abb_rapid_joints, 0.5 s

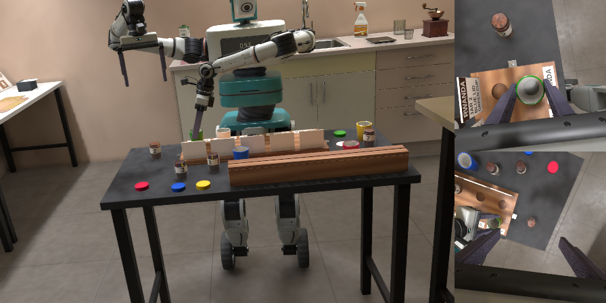R joints 126 64 -96 99 111 -114 22, 401 -360 320, 0 0 -100, 28 -96 0, 128. L joints 97 -13 -103 89 92 -58 18, 315 -219 74, 2 -31 -95, -100 -9 1, 57. Torso joints 358. Base. Camera 1987 126 642, -92 -12 -36, -9 99 -10
T_ROB_R: MoveAbsJ [126.4,64.2,-96.0,98.5,110.6,-113.7,21.8], vmax, fine, tool0;
T_ROB_R: g_MoveTo 128.0;
T_ROB_L: MoveAbsJ [97.2,-13.4,-103.5,89.5,91.9,-57.6,18.3], vmax, fine, tool0;
T_ROB_L: g_MoveTo 56.9;
Set_torso [357.8];
Set_base [0.0,0.0,0.0];

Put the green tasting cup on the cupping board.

T_ROB_L: MoveAbsJ [96.3,-13.8,-104.4,89.1,90.9,-57.0,18.6], vmax, fine, tool0;
T_ROB_L: g_MoveTo 54.2;
Set_base [-0.1,0.0,0.0];
